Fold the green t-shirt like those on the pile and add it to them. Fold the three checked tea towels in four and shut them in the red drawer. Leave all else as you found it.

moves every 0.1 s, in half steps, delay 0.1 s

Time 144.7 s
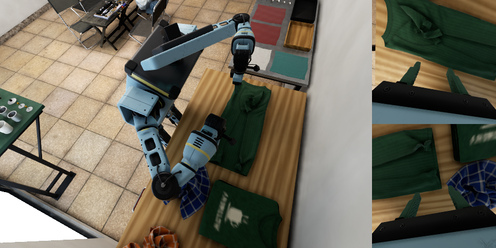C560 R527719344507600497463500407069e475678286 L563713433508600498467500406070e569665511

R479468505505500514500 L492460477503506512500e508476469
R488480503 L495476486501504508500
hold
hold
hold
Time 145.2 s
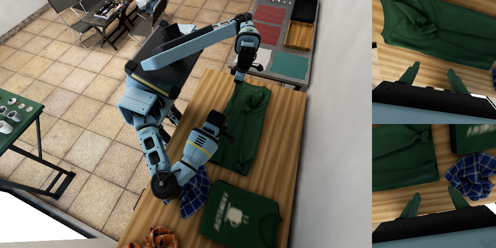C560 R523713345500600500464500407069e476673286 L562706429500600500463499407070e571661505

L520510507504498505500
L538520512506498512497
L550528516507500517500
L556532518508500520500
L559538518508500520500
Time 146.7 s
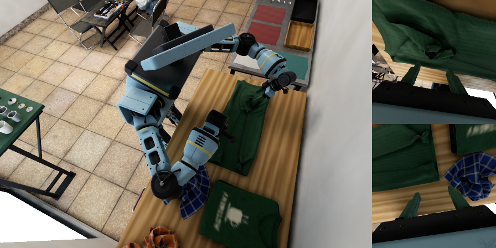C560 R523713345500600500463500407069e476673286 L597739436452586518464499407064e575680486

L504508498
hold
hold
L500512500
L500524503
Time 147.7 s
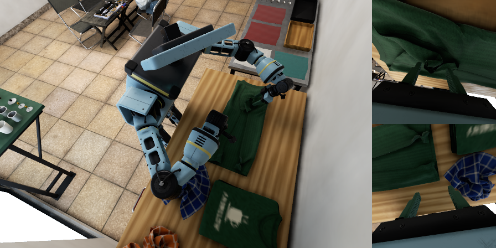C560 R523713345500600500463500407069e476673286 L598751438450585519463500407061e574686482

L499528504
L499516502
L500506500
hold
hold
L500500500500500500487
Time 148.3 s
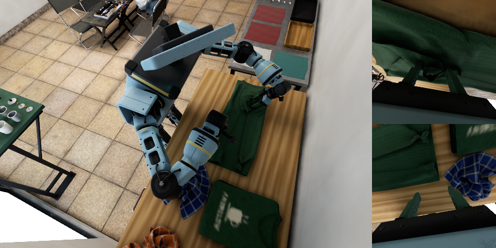C560 R523713345500600500463500407069e476673286 L597757438450585519463500407061e573689481

hold
hold
hold
L500500500500500500490
L500500500500500500490
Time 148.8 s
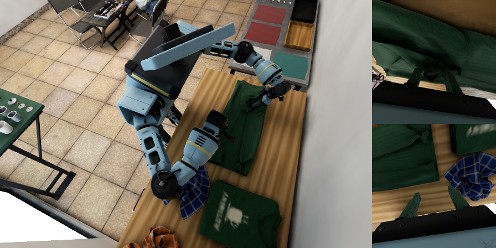C560 R523713345500600500463500407069e476673286 L597757438450585519463500407041e573689481

L500500500500500500497
hold
hold
hold
L500500500500500500490
hold
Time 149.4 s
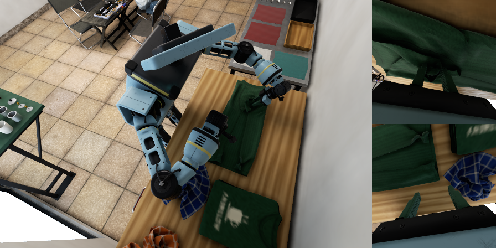C560 R523713345500600500463500407069e476673286 L597757438450585519463500407028e573689481

L500500500500500500497
hold
L500500500500500500490
hold
hold
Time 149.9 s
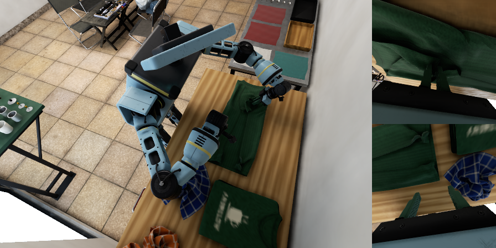C560 R523713345500600500463500407069e476673286 L597757438450585519463500407012e573689481

hold
L500500500500500500494
L500500500500500500494
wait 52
L499490502499500494500
L498480503495500489500e504478535
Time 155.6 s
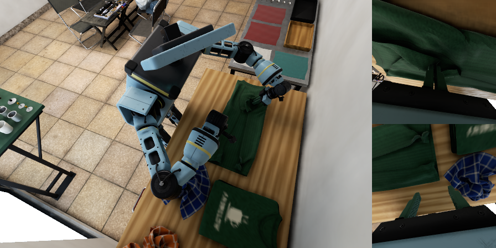C560 R523713345500600500463500407069e476673286 L597756438451585519463500407004e573689481

L496472505495500486500
L495472506495500486500
L496472505493500485500
L495472506493500483500
L496472509493500483500
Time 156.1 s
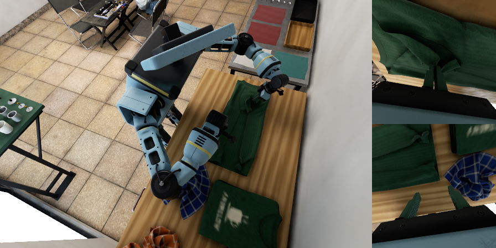C560 R523713345500600500463500407069e476673286 L596749440463592515463500407004e573684492

L494476508493500483500
L494482508492500480500
L494486508491498479500
L493490510491498479500
L492490511491500479500
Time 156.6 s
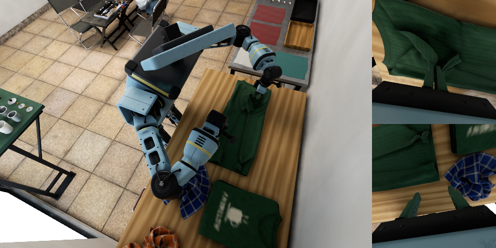C560 R523713345500600500463500407069e476673286 L595744442482598507464500407004e571680505

L490490510492500477500
L490492510492500477500
L489494512492500477500e481490543
L489496515490500476500e478490544
L488496513490500476500
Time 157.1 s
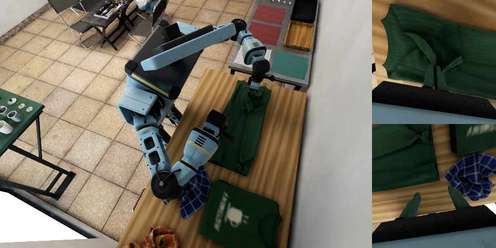C560 R523713345500600500463500407069e476673286 L592741445505600498464500407004e566677517

L486498512492500477500
L486504512492500477500
L486506512490500476500
L485510514489500477500
L484514516491500479500
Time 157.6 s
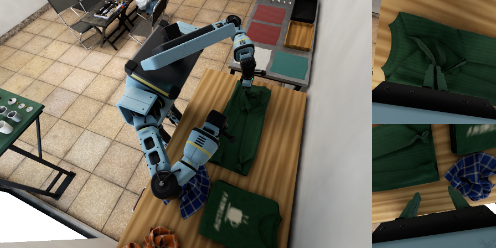C560 R523714345500600500463500407069e476673286 L588742448527596489463500407004e560678528

L484518516492500477500
L486518512492500477500
L486518509492500480500
L487518508491500481500
L489520509493500483500
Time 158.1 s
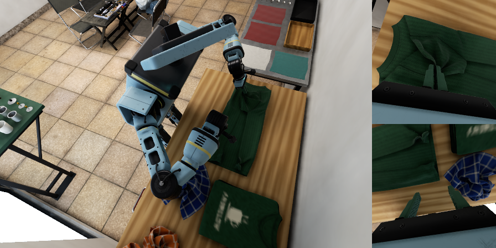C560 R523713345500600500463500407069e476673286 L584746452546587482463500407004e553681536

L490518507493500483500
L493518507494500484500
L492518504496500485500
L495516504495500486500
L495514504495500489500
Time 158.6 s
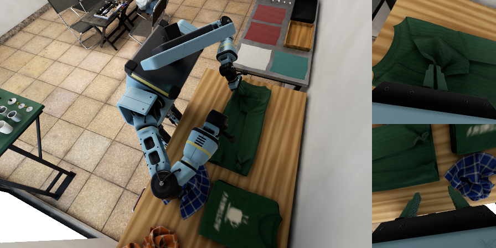C560 R523713345500600500463500407069e476673286 L581751453559577477463500407004e549685540

L496510502497500493500
hold
hold
hold
L500500500500500500536
hold
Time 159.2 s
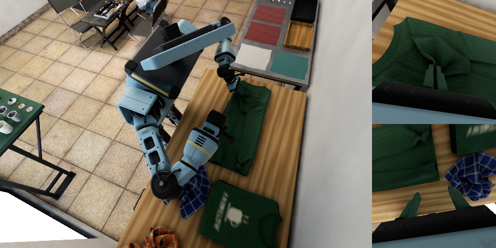C560 R523713345500600500463500407069e476673286 L581753454562574475463500407004e548687540

hold
hold
hold
hold
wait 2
L497486500503500507505
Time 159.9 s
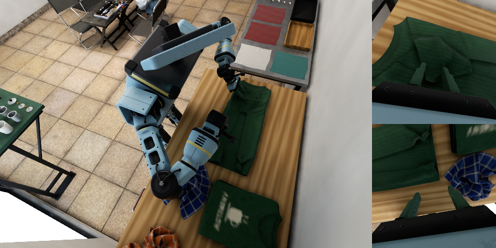C560 R523713345500600500463500407069e476673286 L581753454562574475463500407040e548687540

L492470501507500515513
L490460500508500520500e511466498
L490456500508500523507e512466494
L490450497510500524500
L489448495512500528500
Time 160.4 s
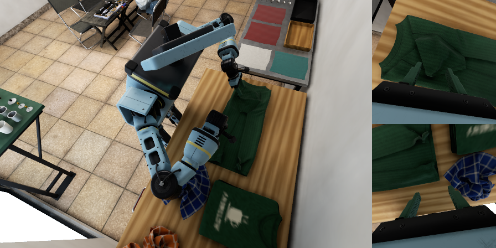C560 R523713345500600500463500407069e476673286 L579743454549585480463500407060e549681540

L489444485512500531500
L489442475512500531505
L487442463512500531500
L484444454512500531500
L484444444512500531500e552468424
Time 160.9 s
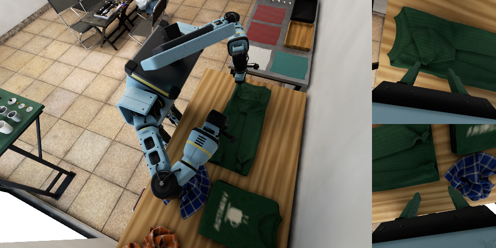C560 R523713345500600500463500407069e476673286 L575728447523597491463500407065e558674531

L483446438511500530503e548466416
L484450437510500527500
L486454438510500524500
L487462443508500520500
L491470451506500516500
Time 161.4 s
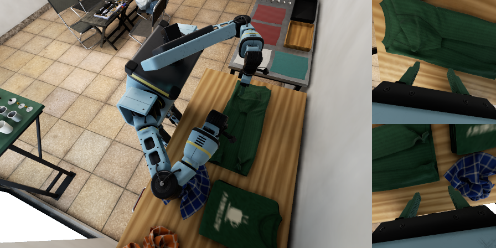C560 R523713345500600500463500407069e476673286 L571714431498600501463500407068e570666509

L495482472503500510500
L499494492
L500500500500500500500
hold
hold
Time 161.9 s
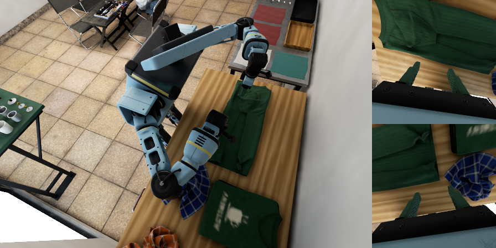C560 R523713345500600500463500407069e476673286 L570711426492600503463500407068e573665500

B500496500
B499490500
B498484500
B498478500
B498473500
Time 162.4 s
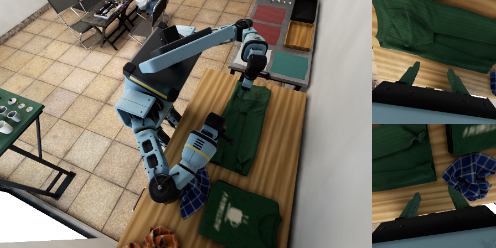C560 R521713340500600500463500407069e474673282 L568711421492600503463500407068e571665497

B498470500
B498468500
B497466500
B497467500
B497469500
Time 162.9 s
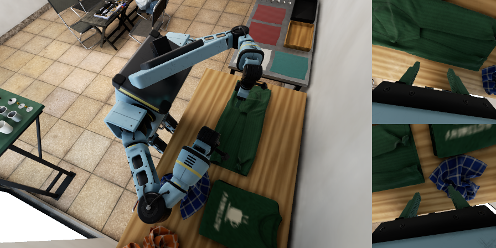C560 R513713324500600500463500407069e467673267 L560711405492600503463500407068e563665482

B498473499
B498478499
B499483500
B499489501
B500495500
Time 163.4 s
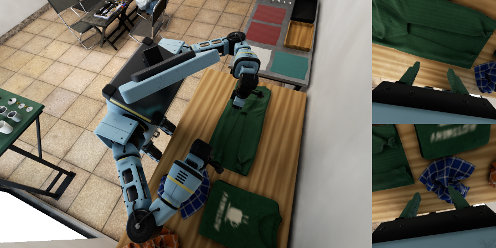C560 R507713313500600500463500407069e460673255 L554711393492600503463500407068e557665469

hold
hold
hold
hold
hold
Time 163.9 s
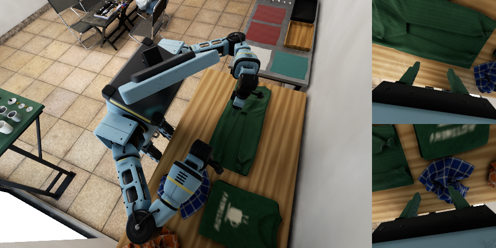C560 R507713312500600500463500407069e460673253 L554711393492600503463500407068e557665468

R505506514 L506504477500500497500
R512512528501500498500 L514510456499500494500
R517516534501500496500 L518514444499500492500
R519520538501500496500 L518518437498500489500
R520524544501500496500 L519522430498500489500
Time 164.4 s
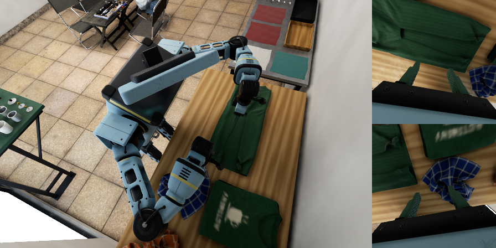C560 R510716318502600500463501407069e464675256 L557713383497600502463501407068e558665460

R520526544502500494497 L521526426498500489500
R520530544502500494500 L521530424497500488500
R518534543504500495500 L519536422497500488497e498506432
R517538542504500495500 L519540420496500485500
R515540538502500494500 L517542421496502485500
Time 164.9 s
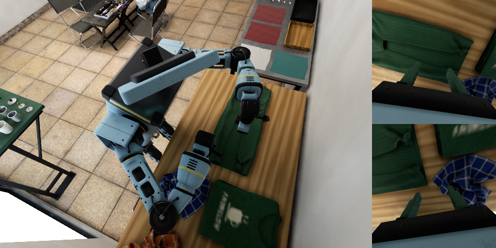C560 R515725330506600502463504407066e475680262 L563722362508600501464503407065e559667441

R511542535502500494500 L514544426498502486500
R511546533e519522518 L511548427498500486500
R509548529502500497500 L508550431498500486500
R507550527 L507554436497500488500
R506552526502500497500 L506556440497500488500
